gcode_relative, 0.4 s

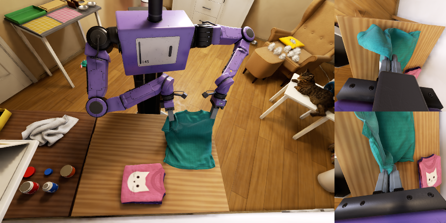R 335 45 167, 47 13 -87, 87 -22 44, 7. L 370 286 168, 40 -17 -90, 87 -24 43, 6. Base. Camera 743 -157 883, -52 22 -82, 25 96 10

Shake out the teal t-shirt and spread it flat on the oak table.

T1 G91 G1 X37.0 Y-2.8 Z45.9 A1.5 B0.4 C-1.4 S7.0
T2 G91 G1 X37.9 Y-3.1 Z45.0 A1.1 B0.6 C-0.5 S5.4
